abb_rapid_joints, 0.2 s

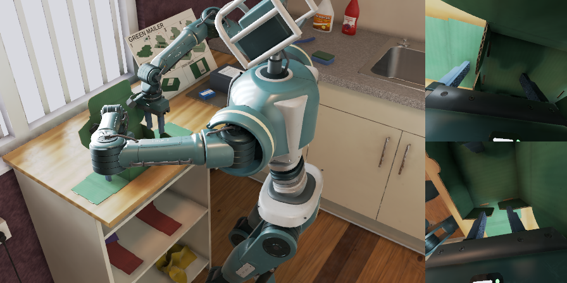R joints 109 17 -116 94 -71 69 -8, 449 -41 972, -1 1 -100, 98 -21 -1, 45. L joints 91 33 -104 93 -90 77 -132, 482 141 915, 0 0 -100, -21 -98 0, 110. Torso joints 415. Base. Camera -248 1047 1832, 33 -74 -59, -92 -40 -1
T_ROB_R: MoveAbsJ [109.0,16.7,-116.4,93.9,-71.0,68.8,-8.5], vmax, fine, tool0;
T_ROB_R: g_MoveTo 44.6;
T_ROB_L: MoveAbsJ [91.0,33.3,-103.7,93.3,-90.1,76.8,-132.2], vmax, fine, tool0;
T_ROB_L: g_MoveTo 109.9;
Set_torso [415.4];
Set_base [0.0,0.0,0.0];

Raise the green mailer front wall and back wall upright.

T_ROB_R: MoveAbsJ [107.2,16.1,-117.6,93.1,-72.0,67.7,-8.6], vmax, fine, tool0;
T_ROB_R: g_MoveTo 46.9;
T_ROB_L: MoveAbsJ [93.7,33.9,-103.3,93.9,-87.8,79.4,-132.5], vmax, fine, tool0;
T_ROB_L: g_MoveTo 110.0;
Set_torso [416.2];
Set_base [0.2,0.1,0.0];
